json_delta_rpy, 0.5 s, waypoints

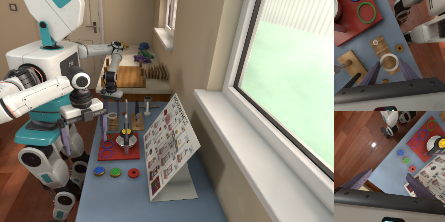R 339 -390 267, 0 0 -100, 73 69 0, 128. L 298 174 58, 0 0 -100, -98 18 0, 68. Base. Camera 596 -1013 786, 4 87 -49, 100 1 9

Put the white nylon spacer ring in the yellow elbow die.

{"right": {"position": {"x": 0.2, "y": -0.2, "z": -0.3}}, "left": {"position": {"x": 16.5, "y": -134.2, "z": 82.8}, "rotation": {"roll": 0.1, "pitch": 0.2, "yaw": 2.4}, "grip": 0.45}}
